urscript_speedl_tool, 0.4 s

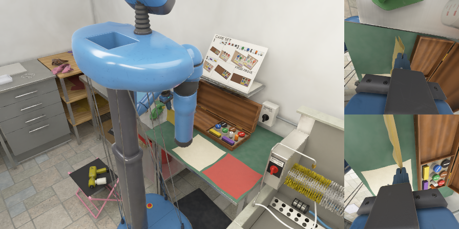R 107 941 1346, 16 98 14, 73 -22 65, 2. L -23 939 1495, 16 98 14, 73 -22 65, 2. Base. Camera 1949, 0 56 83, 100 0 0

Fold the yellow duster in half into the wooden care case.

speedl(in_tool([-0.013, 0.087, -0.014, -0.26, 0.00, 0.00]), a=5) # right
rq_move(255) # right
speedl(in_tool([-0.014, 0.081, -0.013, -0.24, 0.01, 0.00]), a=5) # left
rq_move(243) # left
set_base([0.000, 0.000, 0.000])
